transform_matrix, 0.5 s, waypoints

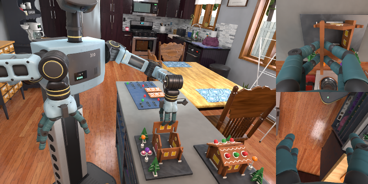R 332 -291 290, 0 0 -100, 36 93 0, 112, tips 19 -66 131, 19 66 131, -19 66 131, -19 -66 131. L 504 151 160, -1 1 -100, 69 -72 -1, 2, tips 19 9 131, 19 -9 131, -19 -9 130, -19 9 131. Base. Camera 728 -538 653, -45 78 -43, 84 53 8
right matrix: -0.934 0.356 -0.003 0.332 0.356 0.934 0.000 -0.291 0.003 -0.001 -1.000 0.290; gripper: 0.112; thumb: 0.019 -0.066 0.131; index: 0.019 0.066 0.131; middle: -0.019 0.066 0.131; ring: -0.019 -0.066 0.131
left matrix: 0.724 0.690 -0.008 0.504 0.690 -0.724 0.013 0.151 0.003 -0.015 -1.000 0.160; gripper: 0.002; thumb: 0.019 0.009 0.131; index: 0.019 -0.009 0.131; middle: -0.019 -0.009 0.130; ring: -0.019 0.009 0.131
base: 0.000 0.000 0.000

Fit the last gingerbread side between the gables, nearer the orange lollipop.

right matrix: -0.934 0.356 -0.002 0.332 0.356 0.934 0.000 -0.291 0.002 -0.001 -1.000 0.290
left matrix: 0.723 0.690 -0.008 0.504 0.690 -0.723 0.014 0.151 0.004 -0.015 -1.000 0.145; gripper: 0.000; thumb: 0.019 -0.006 0.123; index: 0.019 0.014 0.118; middle: -0.019 0.013 0.118; ring: -0.019 -0.012 0.119
